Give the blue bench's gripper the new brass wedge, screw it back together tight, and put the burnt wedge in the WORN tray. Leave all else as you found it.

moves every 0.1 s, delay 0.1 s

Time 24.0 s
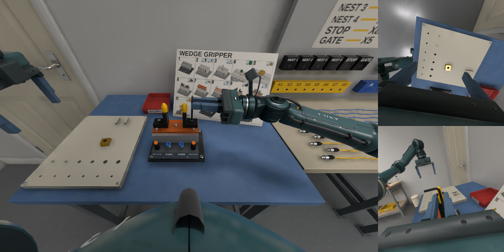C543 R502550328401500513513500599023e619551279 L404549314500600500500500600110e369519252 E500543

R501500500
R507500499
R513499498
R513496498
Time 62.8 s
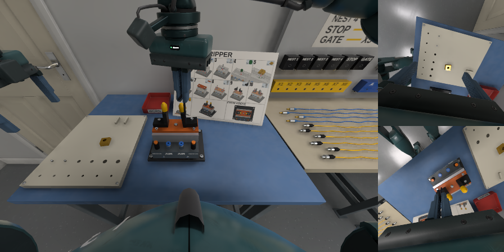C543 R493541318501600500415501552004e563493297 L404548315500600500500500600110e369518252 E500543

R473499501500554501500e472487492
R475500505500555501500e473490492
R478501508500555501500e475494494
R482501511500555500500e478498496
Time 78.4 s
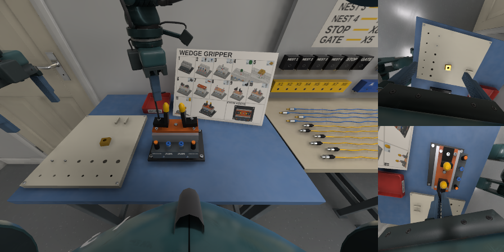C543 R478547330499600500556500417004e542486291 L404548315500600500500500600110e369518252 E500543

R497502502500444500500
R497502502500443500500
R497502501500443500500e499511509
R497502500500444500500
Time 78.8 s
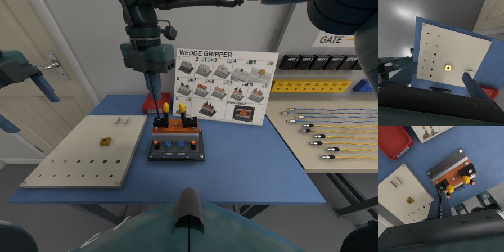C543 R476547331499600499599501485004e543492295 L404548314500600500500500600110e369518252 E500543

R496501499500444499500
R497501499500443499500
R497501498500443500500
R498501497500444500500
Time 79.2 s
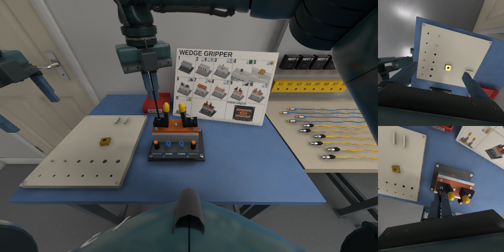C543 R475546330501600499577500564004e542496298 L404548315500600500500500600110e369518252 E500543

R498501497500444500500
R499501497499444500500
R500501497499444500500e502506505
R501501496500444499500
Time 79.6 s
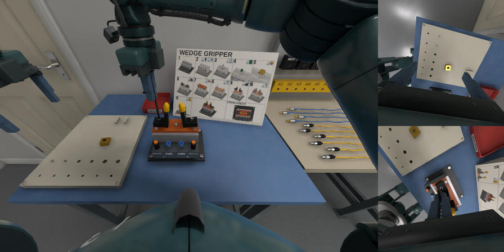C543 R474547329501600500504500600004e543500301 L404548315500600500500500600110e369518252 E500543

R501501496500444499500
R502501497500444499500
R503501498499445500500
R504501498499445500500
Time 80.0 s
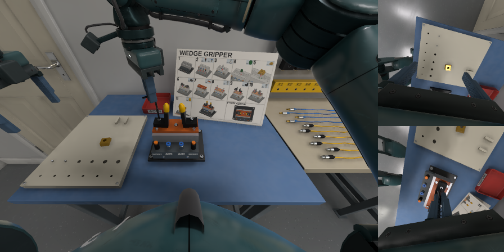C543 R475547328501600501428500570004e544503303 L404549315500600500500500600110e369519252 E500543

R504501499500444499500
R504501499500444499500
R504501500500445499500e504506503
R504501501500445500500e504505503
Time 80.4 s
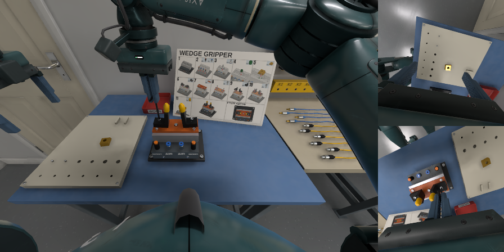C543 R476547327500600501400500493004e546507305 L404549314500600500500500600110e369519252 E500543

R504501502500445500500
R503500502500445499500
R502499502501452499500
R500494501500490500500
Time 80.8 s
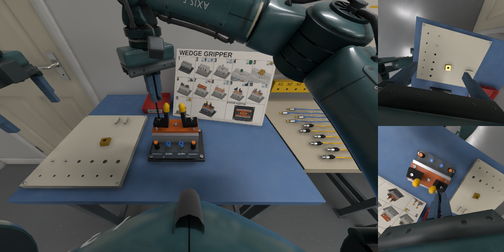C543 R478546328499600501434500425004e548510306 L404548314500600500500500600110e369518252 E500543

R499489499500531500500
R497491498500551500500
R496497498500555500500
R497500499500555500500
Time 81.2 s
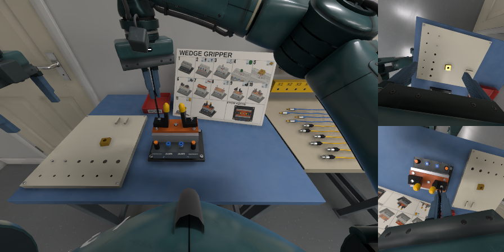C543 R476543327500600501403501477004e546506305 L404548315500600500500500600110e369518252 E500543

R497500500500554500500e497490494
R497500501500554501500
R496500501500555501500
R497500502500555500500
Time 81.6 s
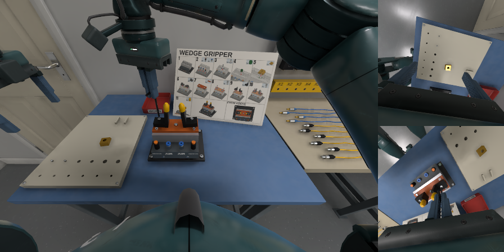C543 R475543327501600501417500555004e544502302 L404548314500600500500500600110e369518252 E500543

R497500502500555500500
R498500503500554501500
R499500503500554501500
R500500504500555500500e497490494
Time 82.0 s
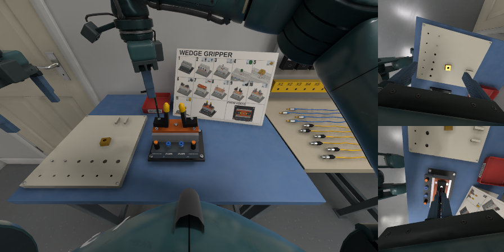C543 R474543329501600500484500599004e543500301 L404548315500600500500500600110e369518252 E500543

R500500503500555500500e497490493
R501500503500555500500
R502500503500554500500
R502500503500554500500
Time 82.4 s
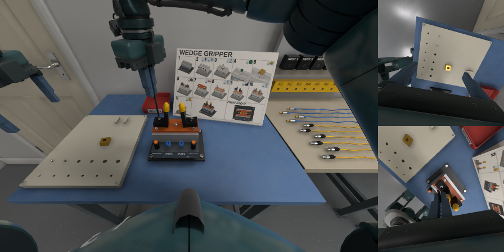C543 R475543330501600499562500579004e542496298 L404548314500600500500500600110e369518252 E500543

R502500502500555501500
R503500502500555501500
R504499501500554500500e501488492
R503500500500554500500e499487490
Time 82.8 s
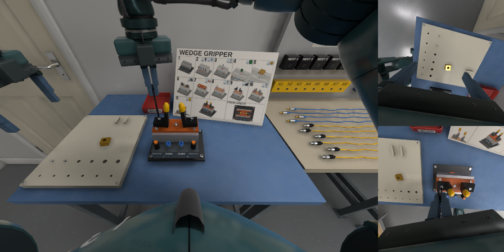C543 R476544331500600499600500509004e542492296 L404548314500600500500500600110e369518252 E500543

R503500499500551500500
R502500500499532500500
R501499501500512500500
R500500500500502500500
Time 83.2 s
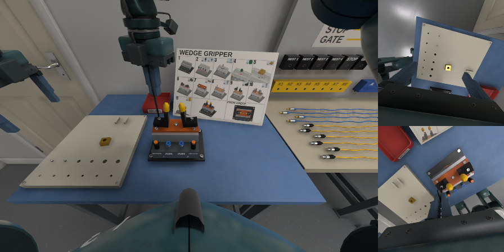C543 R477543331499600499592500460004e542489293 L404548314500600500500500600110e369518252 E500543

hold
hold
hold
R501500500500516500500
R502501499500532500500
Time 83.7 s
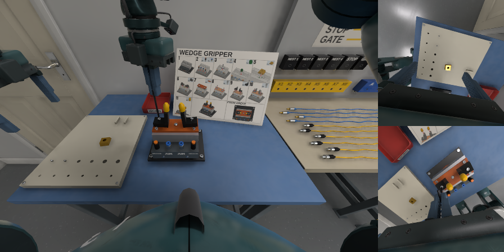C543 R477543331499600499591500458004e542489293 L404548314500600500500500600110e369518252 E500543

R502501498500537500500
R502500499500537500500
R502501499500537500500
R501503498500535500500
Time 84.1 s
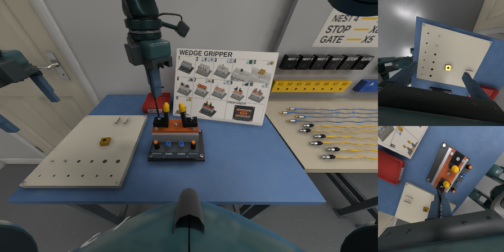C543 R478544330499600500554500416004e542485290 L404548315500600500500500600110e369518252 E500543

R501504498500525500500
R500504499500513500500
R500505500500503500500e499498499
R500506501500494500500e500500501
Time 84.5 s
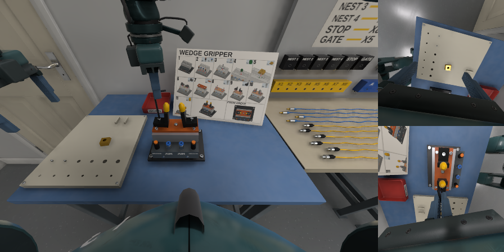C543 R478545330499600500526500403004e541484288 L404548315500600500500500600110e369518252 E500543

R499505502500474500500e503506506
R499502503500455500500e504511511
R498502503500446500500
R497502503500444500500
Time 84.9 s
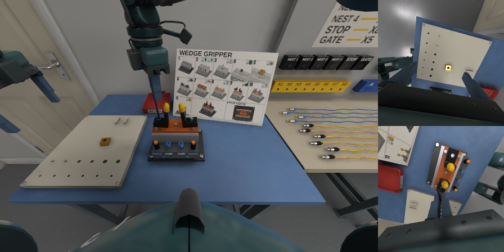C543 R478546330499600499566500425004e542488292 L404548314500600500500500600110e369519252 E500543

R497502502500444500500
R497501501500444500500
R497501500500444500500
R497501500500444500500
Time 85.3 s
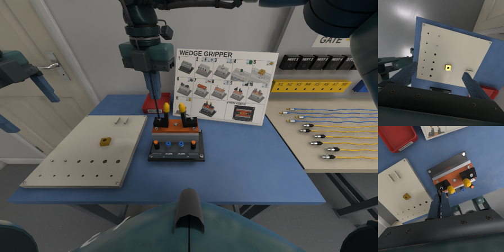C543 R476546331500600499600500498004e543493297 L404548314500600500500500600110e369518252 E500543

R497501499500444500500
R497501498500444500500e499507505
R497501497500444500500
R498501497500444500500
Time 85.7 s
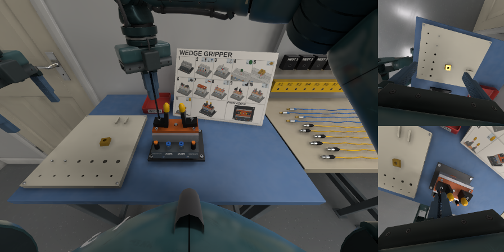C543 R475547330500600499568501573004e542497299 L404548315500600500500500600110e369518252 E500543

R499501497500445500500
R500501496500445500500
R501501496500445500500
R501501497500445500500
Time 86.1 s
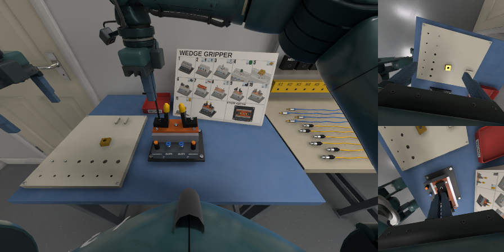C543 R474547329501600500492500600004e543501302 L404549315500600500500500600110e369519252 E500543

R502501497500445499500
R503501498500445499500e504506503
R503501498500445500500
R504501499500444500500
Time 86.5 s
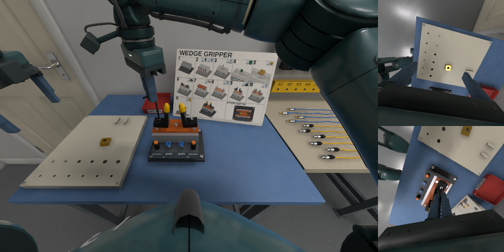C543 R475546327501600501421500561004e545504303 L404548315500600500500500600110e369518253 E500543

R504501500500444499500
R504501500500445499500
R504500501500445499500
R504500502500445499500
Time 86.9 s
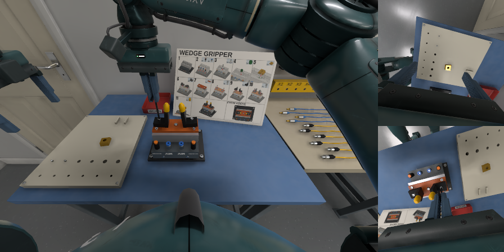C543 R476546327500600501402500482004e547508305 L404548315500600500500500600110e369518252 E500543

R503500503500445500500e503505503
R503499502500452500500
R500494501501489500500
R498489499501529499500
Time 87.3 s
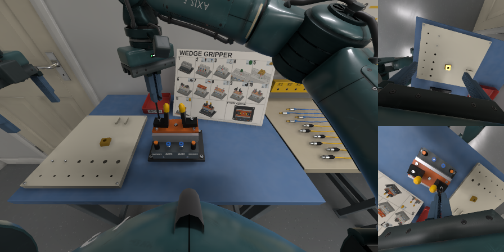C543 R478546328499600500437500423004e547509306 L404549314500600500500500600110e369519252 E500543

R497491498500547500500
R497497498500550500500
R498500499500551500500
R497500499500551501500
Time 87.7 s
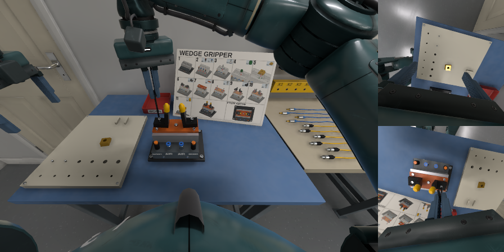C543 R476543327501600501402501480004e545506304 L404549314500600500500500600110e369519252 E500543

R497500500500550501500
R497500501500550501500e495491495
R497500502500550500500
R497500502500551500500
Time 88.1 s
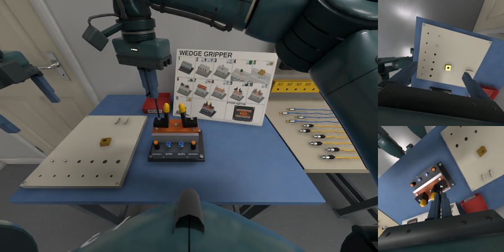C543 R475543327501600501415500553004e544502302 L404548314500600500500500600110e369518252 E500543

R498500502500551501500
R499500503500547501500
R499500502500529500500
R499500501500510500500
